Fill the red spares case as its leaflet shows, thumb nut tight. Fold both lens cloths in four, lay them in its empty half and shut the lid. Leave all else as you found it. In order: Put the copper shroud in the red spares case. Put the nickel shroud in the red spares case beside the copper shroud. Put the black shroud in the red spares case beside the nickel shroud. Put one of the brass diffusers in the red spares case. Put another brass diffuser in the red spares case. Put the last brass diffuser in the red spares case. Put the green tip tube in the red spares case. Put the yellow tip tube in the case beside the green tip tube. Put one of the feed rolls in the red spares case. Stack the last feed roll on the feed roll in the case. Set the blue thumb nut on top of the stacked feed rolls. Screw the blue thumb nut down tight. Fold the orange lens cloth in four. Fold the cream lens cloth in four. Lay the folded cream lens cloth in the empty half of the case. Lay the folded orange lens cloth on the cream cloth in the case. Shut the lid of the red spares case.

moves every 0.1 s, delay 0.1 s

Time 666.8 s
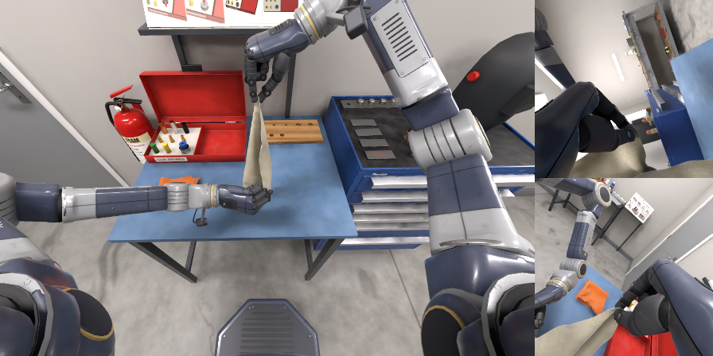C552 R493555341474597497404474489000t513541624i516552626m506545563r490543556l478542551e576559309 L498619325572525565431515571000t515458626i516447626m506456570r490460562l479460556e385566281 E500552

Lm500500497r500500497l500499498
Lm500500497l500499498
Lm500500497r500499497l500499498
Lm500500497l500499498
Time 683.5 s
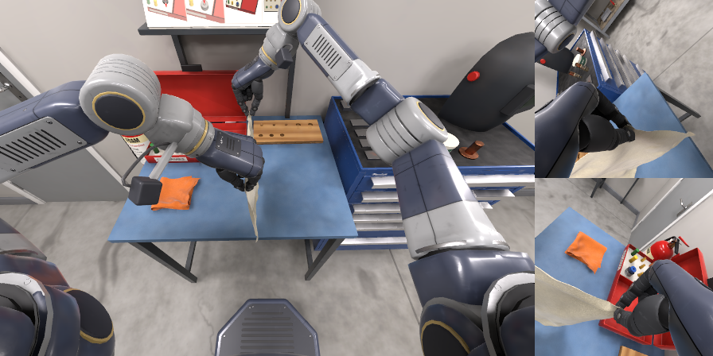C552 R486580366500600500400500506000t514541624i516552626m506545563r490543556l478542551e558557313 L487582303500599517400500498000t515458626i516446626m507455563r490457556l478458551e387548283 E500552

hold
hold
hold
hold
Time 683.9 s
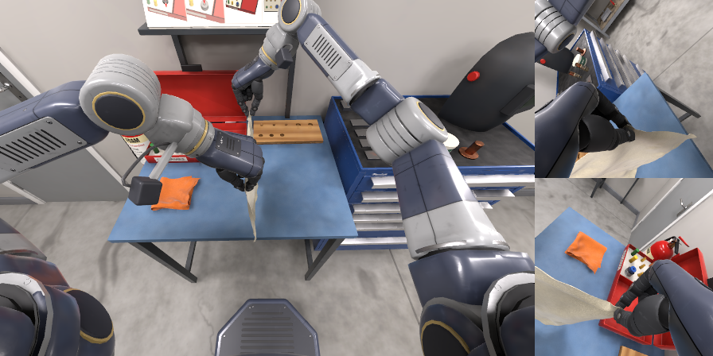C552 R486580366500600500400500506000t514541624i516552626m506545563r490543556l478542551e558556313 L487582303500599517400500498000t515458626i516446626m507455563r490457556l478458551e387548283 E500552

R502504499 L502505499
R503510499 L503510499
R504512499 L504512499
R505511499 L505511499
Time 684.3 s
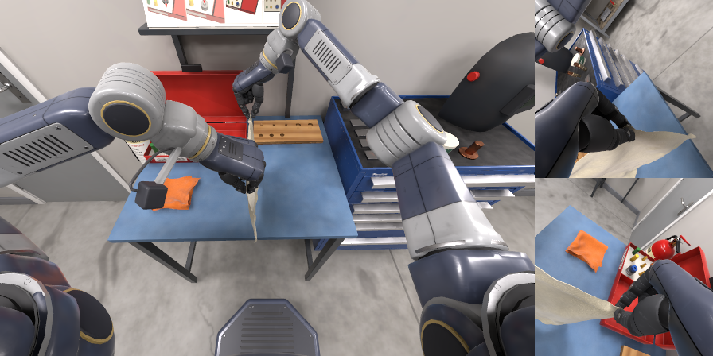C552 R486583366500600500400500506000t514541624i516552626m506545563r490543556l478542551e559558313 L488585303500599517400500498000t515458626i516446626m507455563r490457556l478458551e387549283 E500552

R508509499 L507509499
R510507498 L510507498
R512505498 L512506498
R513505499 L513505499
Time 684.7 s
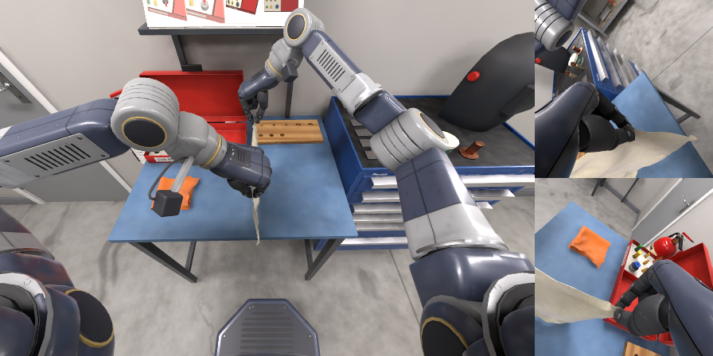C552 R489587366500600500400500506000t514541624i516552626m506545563r490543556l478542551e562561312 L491589303500599517400500498000t515458626i516446626m507455563r490457556l478458551e389550285 E500552

R512505499 L513504499
R512505499e509501498 L512505499e509497509
R512505498 L511505499e509496508
R512504498 L511505499e509497508
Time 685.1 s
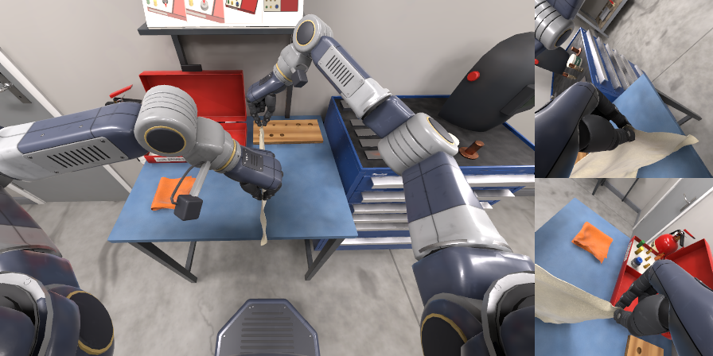C552 R494590366500600500400500506000t514541624i516552626m506545563r490543556l478542551e566563311 L496591303500599517400500498000t515458626i516446626m507455563r490457556l478458551e393549290 E500552

R512505499 L512505499
R512506499 L512506499
R511507499 L512507499
R511509499 L511509499
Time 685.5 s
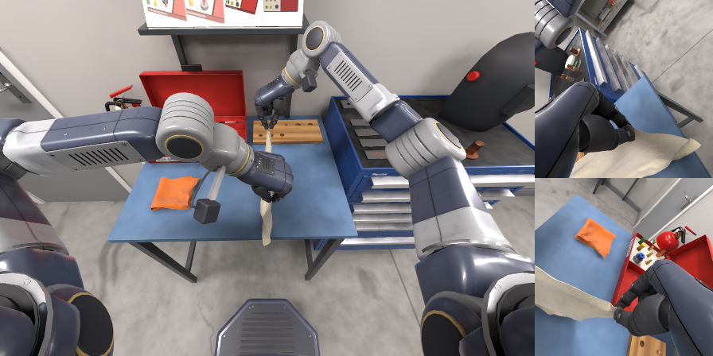C552 R499592366500600500400500506000t514541624i516552626m506545563r490543556l478542551e570565310 L501594303500599517400500498000t515458626i516446626m507455563r490457556l478458551e397548294 E500552

R511510499 L511510499
R511511499 L511511499
R511510499 L511511499
R511510499 L511510499
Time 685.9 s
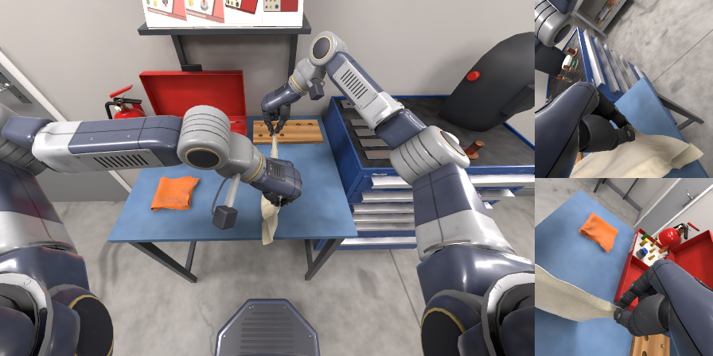C552 R505598366500600500400500506000t514541624i516552626m506545563r490543556l478542551e574569309 L506599303500599517400500498000t515458626i516446626m507455563r490457556l478458551e403549298 E500552

R510510498 L510510498e510502507
R511510498 L510510498e509500506
R511511499 L511511499
R511511499 L511511499
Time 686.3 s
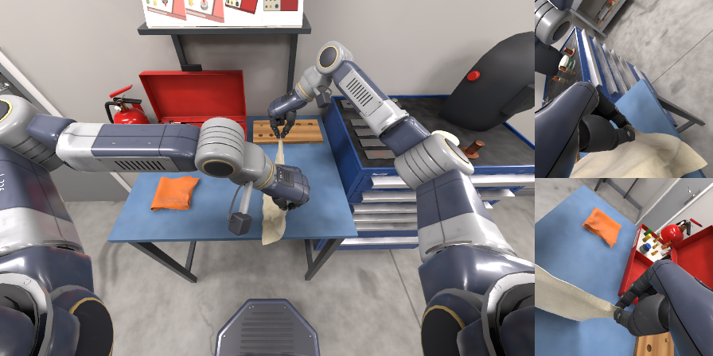C552 R509601366500600500400500506000t514541624i516552626m506545563r490543556l478542551e577571307 L510603303500599517400500498000t515458626i516446626m507455563r490457556l478458551e406549301 E500552

R511510499 L511510499
R510510499 L510510499
R510511499 L510510499
R510510499e506502496 L510511499
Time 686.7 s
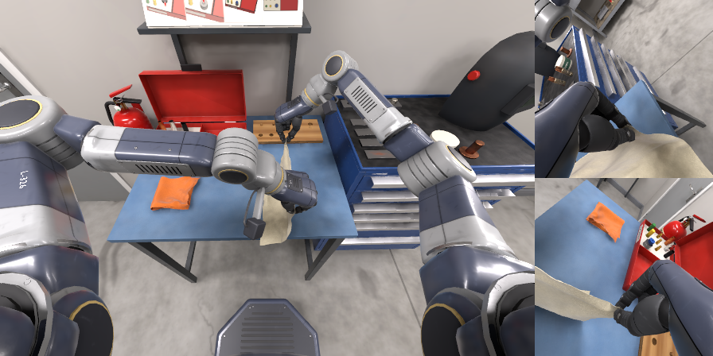C552 R514607366500600500400500506000t514541624i516552626m506545563r490543556l478542551e580575305 L516608303499599517400500498000t515458626i516446626m507455563r490457556l478458551e413551304 E500552

R510510498 L510510499
R510509498 L510510498
R510510499 L510509498
R510509499 L510509499
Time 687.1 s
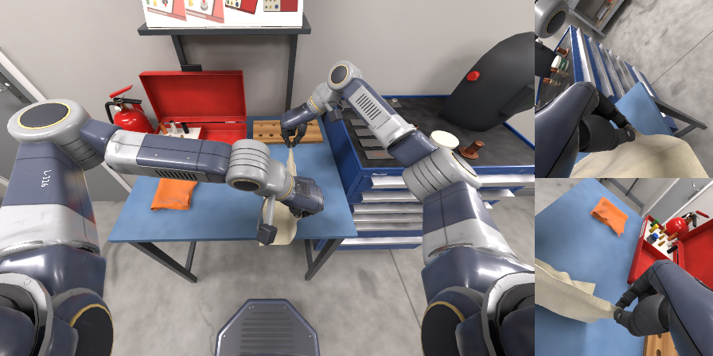C552 R518611366500600500400500506000t514541624i516552626m506545563r490543556l478542551e582577304 L520613303499599517400500498000t515458626i516446626m507455563r490457556l478458551e416554306 E500552

R510509499 L510510499
R510509499 L509510499
R510509499 L509509499
R509509499 L510509499e509504504
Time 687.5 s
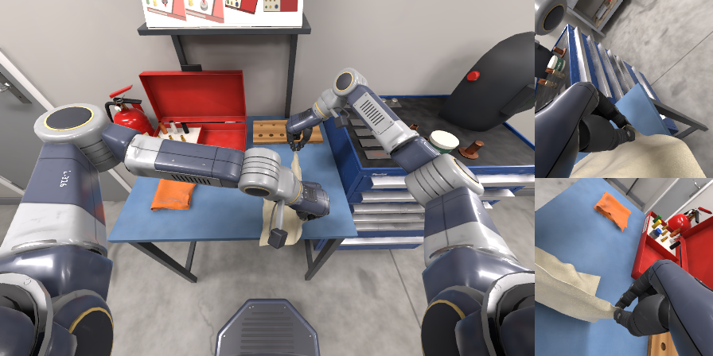C552 R523616366500600500400500506000t514541624i516552626m506545563r490543556l478542551e584580302 L524618303500599517400500498000t515458626i516446626m507455563r490457556l478458551e422557309 E500552

R509509499 L510509499e511505504
R510510499 L509510499e510507504
R510510499 L509510499e510505504
R509509499 L510509500e511506502
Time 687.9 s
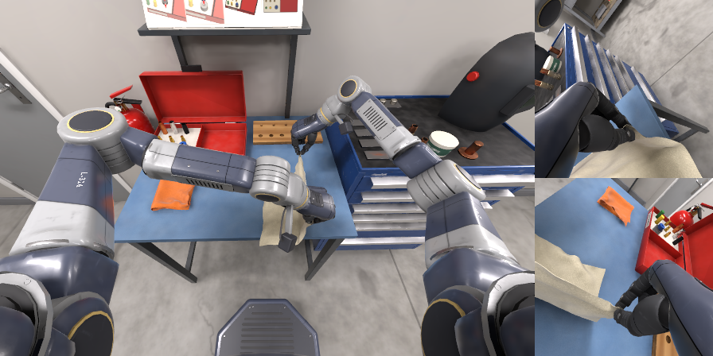C552 R527620367500600500400500506000t514541624i516552626m506545563r490543556l478542551e586581301 L528622303499599517400500498000t515458626i516446626m507455563r490457556l478458551e426559310 E500552

R509508499 L510508499e510506503
R509509499e502503498 L509509498
R509509499 L509509499
R509508499 L509509499
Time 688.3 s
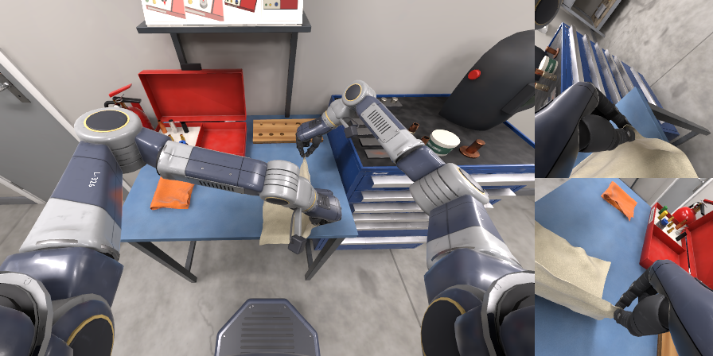C552 R532625367500600500400500506000t514541624i516552626m506545563r490543556l478542551e587583299 L533626304500599517400500498000t515458626i516446626m507455563r490457556l478458551e432561311 E500552

R505506498
L501501499
R499499499
hold
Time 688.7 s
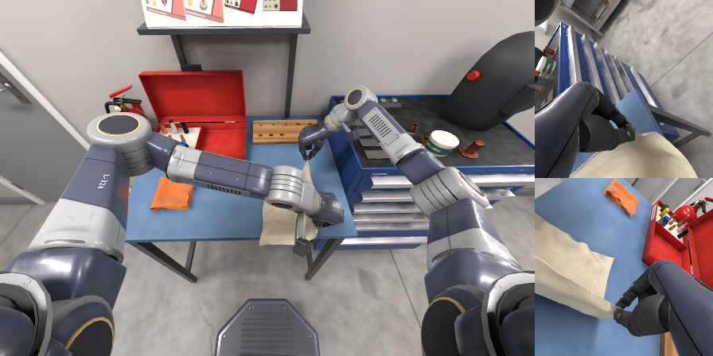C552 R533627367500600500400500506000t514541624i516552626m506545563r490543556l478542551e588584298 L535628304499599517400500498000t515458626i516446626m507455563r490457556l478458551e434563312 E500552

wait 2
R499499499 L499499499
R498499499 L498499499
hold
L499499499
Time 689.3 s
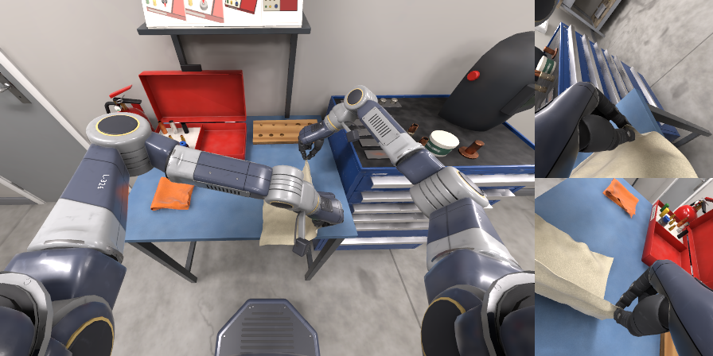C552 R533626367500600500400500506000t514541624i516552626m506545563r490543556l478542551e588584298 L534628304500599517400500498000t515458626i516446626m507455563r490457556l478458551e433563311 E500552

hold
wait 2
R494499498 L495500499
R489500498 L490500498
R486500498 L488500498
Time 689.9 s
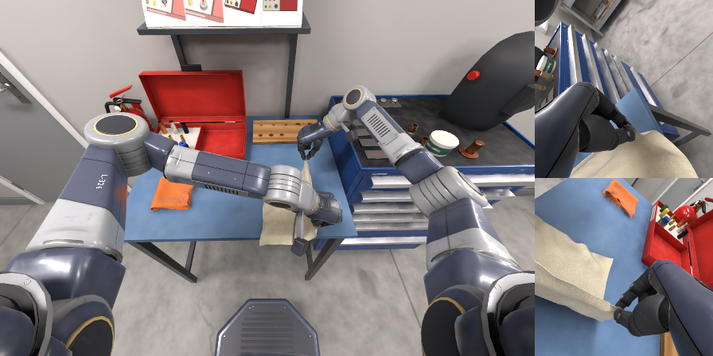C552 R531627367500600500400500506000t514541624i516552626m506545563r490543556l478542551e587584299 L532628304500599517400500498000t515458626i516446626m507455563r490457556l478458551e431563311 E500552

R486500497 L488500498
R486500497 L488500498
R487500498 L488500498
R488500498 L489501498
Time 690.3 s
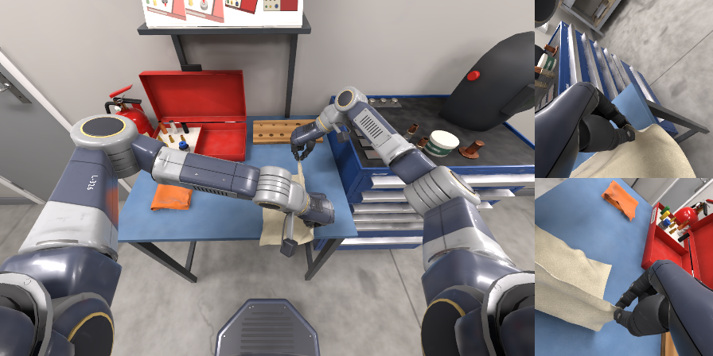C552 R525627366500600500400500506000t514541624i516552626m506545563r490543556l478542551e585585300 L528628303500599517400500498000t515458626i516446626m507455563r490457556l478458551e426563310 E500552

R487500498 L489501498
R487502498 L489502498
R488503498 L489503499
R488504498 L489504498
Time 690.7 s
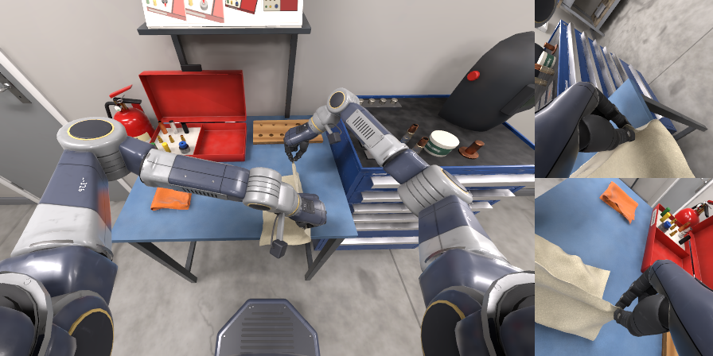C552 R520628366500600500400500506000t514541624i516552626m506545563r490543556l478542551e583586300 L524629303500599517400500498000t515458626i516446626m507455563r490457556l478458551e423563309 E500552

R488504498e494499503 L489504498
R488504498e494499503 L489505499
R488504498e493500503 L489505499
R488505497 L489505498
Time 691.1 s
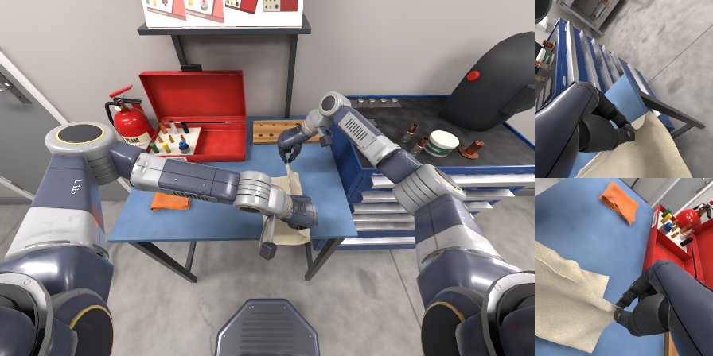C552 R515630365500600500400500506000t514541624i516552626m506545563r490543556l478542551e580586302 L518631303500599517400500498000t515458626i516446626m507455563r490457556l478458551e417564307 E500552

R488505498 L489504498
R488506498 L490506498
R488507498 L490508498
R489508498 L490509498e491501496
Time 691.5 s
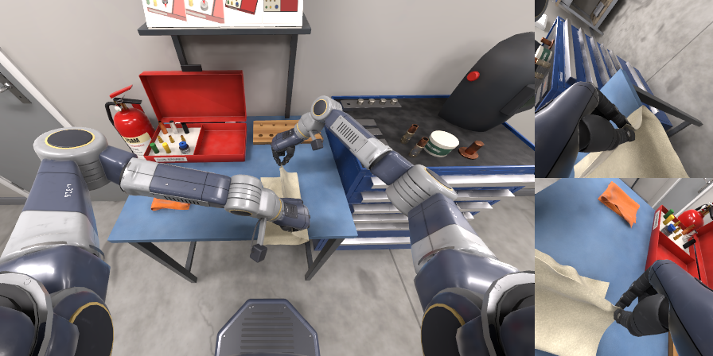C552 R510633365500600500400500506000t514541624i516552626m506545563r490543556l478542551e578587302 L515634303500599517400500498000t515458626i516446626m507455563r490457556l478458551e414565305 E500552

R489508498 L490509499
R489508498 L490508499
R490508498 L491508498
R489509497 L491509498
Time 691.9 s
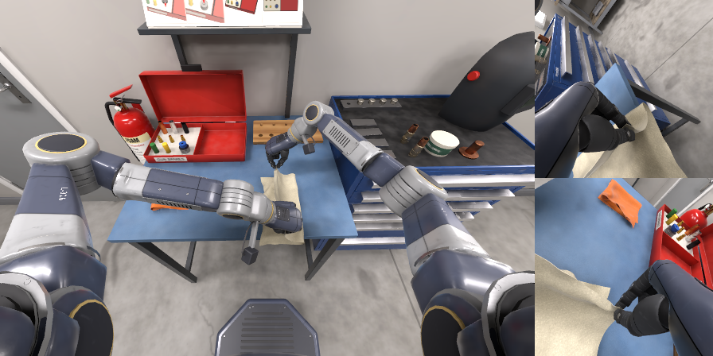C552 R505636365500600500400500506000t514541624i516552626m506545563r490543556l478542551e575589303 L510637302500599517400500498000t515458626i516446626m507455563r490457556l478458551e410566303 E500552

R489509498 L491509498
R491509498 L491509498
R492509498 L492510498
R493509498 L493510499
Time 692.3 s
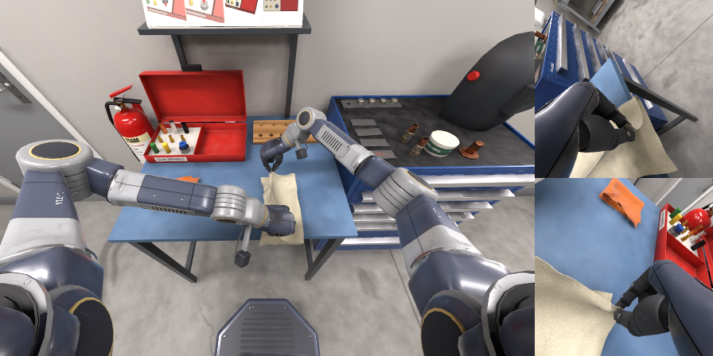C552 R501641364500600500400500506000t514541624i516552626m506545563r490543556l478542551e572590303 L506642302500599517400500498000t515458626i516446626m507455563r490457556l478458551e406569301 E500552

R493509498 L494510499
R492509498 L494510499
R493509498 L494509499
R496505499 L496505499
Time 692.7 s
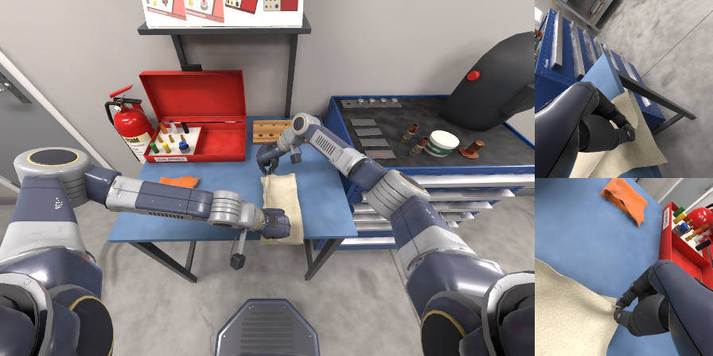C552 R498645364500600500400500506000t514541624i516552626m506545563r490543556l478542551e569592303 L503646302500599517400500498000t515458626i516446626m507455563r490457556l478458551e404571299 E500552

hold
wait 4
L501500499
hold
R501500498
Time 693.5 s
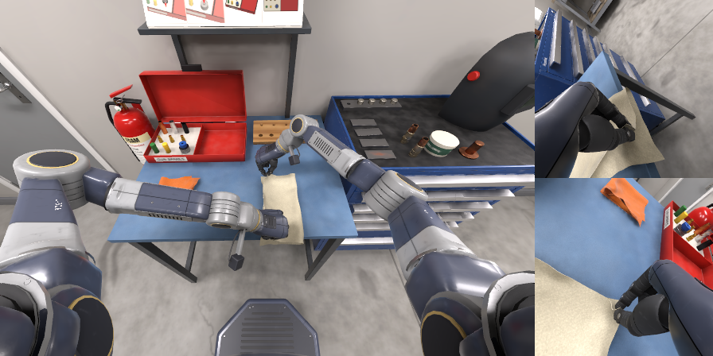C552 R497646364500600500400500506000t514541624i516552626m506545563r490543556l478542551e568593303 L503647302500599517400500498000t515458626i516446626m507455563r490457556l478458551e403572298 E500552

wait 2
R500499499
hold
R500500499 L500501499
R499503499e498497502 L499503498
R498505499 L498504498
